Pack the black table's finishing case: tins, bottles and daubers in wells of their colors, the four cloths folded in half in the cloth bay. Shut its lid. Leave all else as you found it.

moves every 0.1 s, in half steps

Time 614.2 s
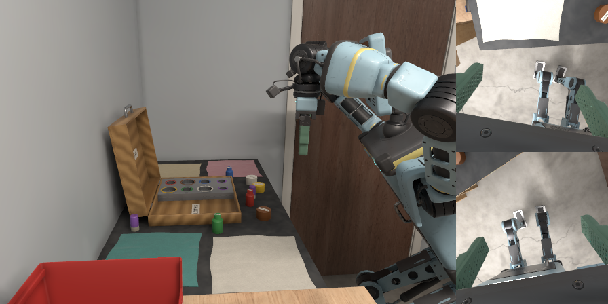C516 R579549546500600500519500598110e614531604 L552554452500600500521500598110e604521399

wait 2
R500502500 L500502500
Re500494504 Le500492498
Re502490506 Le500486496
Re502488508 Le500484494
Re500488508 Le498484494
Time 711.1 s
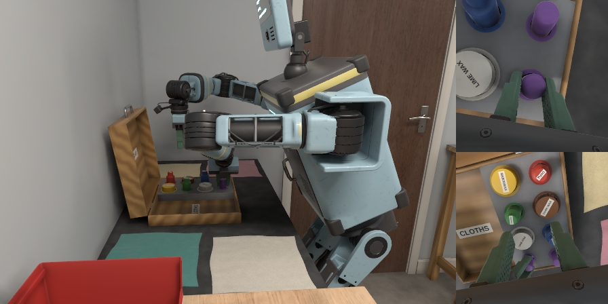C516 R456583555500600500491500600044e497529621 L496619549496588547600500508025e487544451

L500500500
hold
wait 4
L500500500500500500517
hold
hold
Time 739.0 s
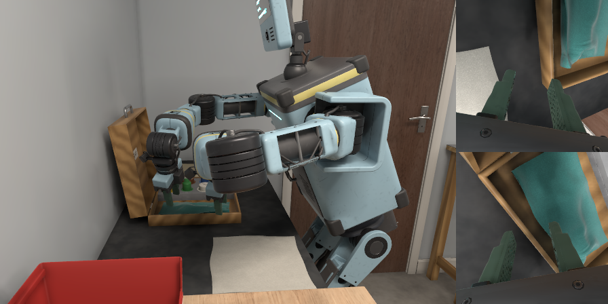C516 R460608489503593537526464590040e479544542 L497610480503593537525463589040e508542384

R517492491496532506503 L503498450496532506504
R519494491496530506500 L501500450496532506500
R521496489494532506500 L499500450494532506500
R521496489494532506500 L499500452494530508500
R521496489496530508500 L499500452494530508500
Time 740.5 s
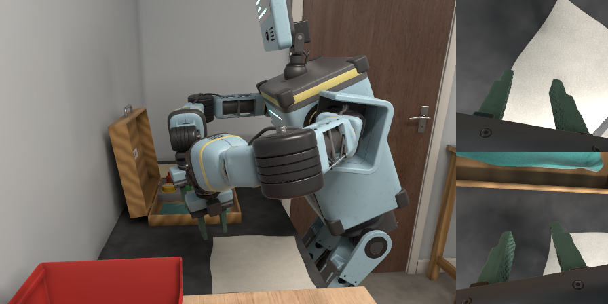C516 R480607477509598515593486534043e478544546 L494611440510598515593486534044e527537369

R529508476494532506500 L486502463496530508500
R529510476496532506500 L486504465496530508500
R530510474496532508500 L486504465494532506500
R530510472494530508500 L486504467494532506500
R530510472494530506500 L486504469494530508500
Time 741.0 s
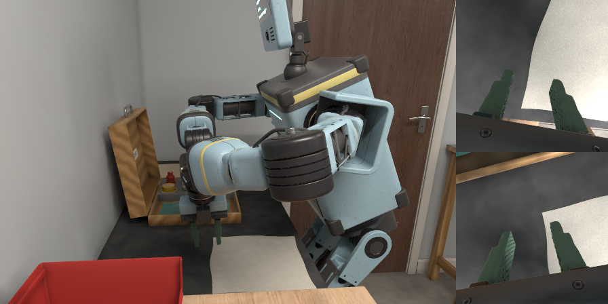C516 R488609470506600507600493506043e479545543 L490612431507599507600492506044e530538367

R530510472496532506500 L486504471496530508500
R530512470496532506500 L484504471496532508500
R528512468496530508500 L486504473496530506500
R524510471496526506500 L487502477496526506500e504494500
R519508475496522506500 L491502483496522506500
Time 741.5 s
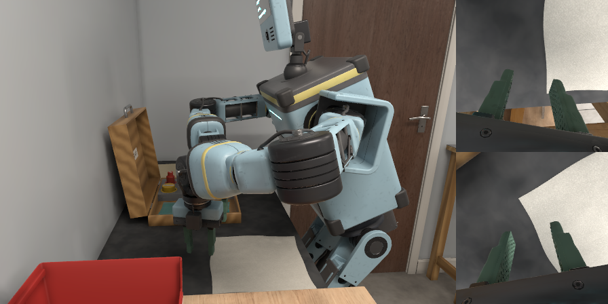C516 R496612462502600502597498478043e481547537 L486613423502600502598498478044e533538366

R515506483496516504500 L493502490496516504500
R511506489498510502500 L496504492498510502500
hold
R500500498500502500500 L498498498500502500500
R500500500
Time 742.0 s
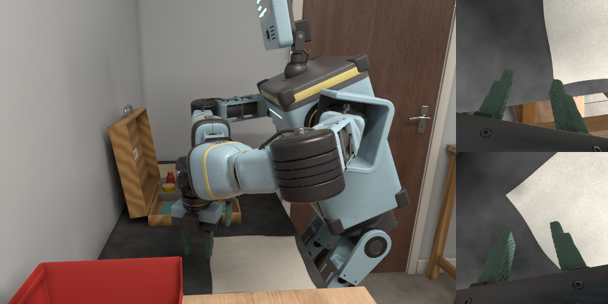C516 R498613459500600500595500469043e482547534 L485613421500600500595500469044e533537365

hold
B500500501
B498496508
B495488522
B492480538
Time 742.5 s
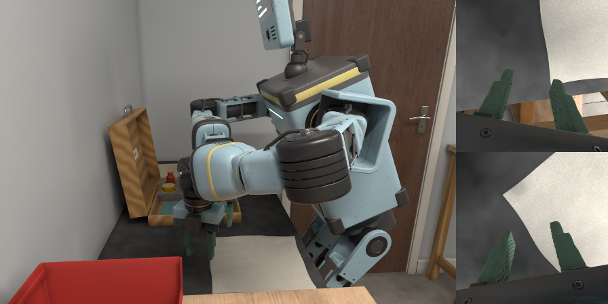C516 R499614458500600500596500471043e482547534 L486613420501600500596499471044e538537366

B490474551
L502498504 B488470559
B487468563
B488469561
B489472555
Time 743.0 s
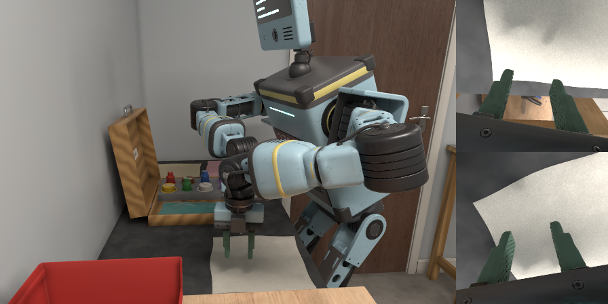C516 R516613460500600500600500493043e482547529 L512613420500600500600500493044e572537377

B491477545
B494484531
B497493515
hold
hold
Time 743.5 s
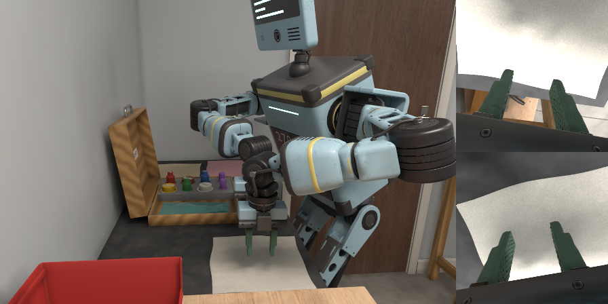C516 R523613461500600500600500503043e482547527 L523613422500600500600500504044e587537385

hold
hold
hold
hold
hold
